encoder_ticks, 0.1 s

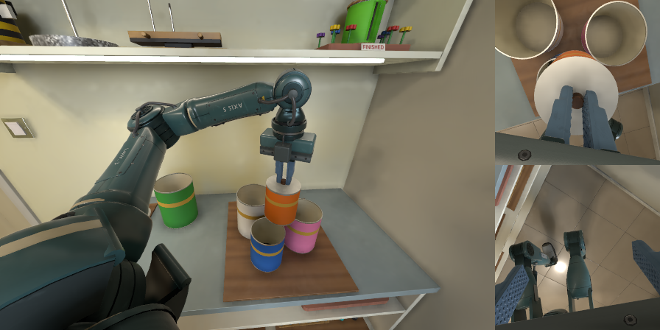R joints 130 52 -102 115 -59 98 -118, 361 -208 302, 0 0 -100, 0 -100 0, 110. L joints 114 51 -88 109 -77 103 -106, 429 224 292, 14 4 -99, 26 -97 0, 12. Torso joints 266. Base. Head 41 27. Camera 98 60 511, 67 58 -45, 66 -76 0
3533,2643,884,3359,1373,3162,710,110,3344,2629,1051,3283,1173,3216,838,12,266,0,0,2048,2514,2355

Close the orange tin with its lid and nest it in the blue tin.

3532,2643,884,3359,1372,3162,710,110,3323,2694,1050,3379,1168,3198,867,0,266,0,0,2048,2513,2355
